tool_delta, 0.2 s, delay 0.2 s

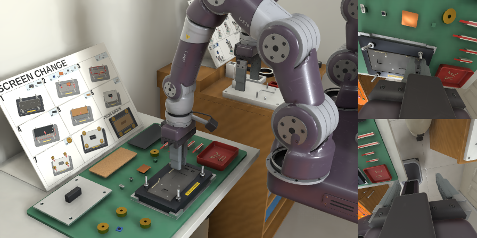R 216 506 1210, 0 100 0, 54 0 84, 94. L 4 630 946, 0 100 0, 53 0 85, 16. Base. Camera 682, 0 47 88, 100 -1 0

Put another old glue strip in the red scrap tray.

R500500500500500500500 L500501501500500500495 B500500500
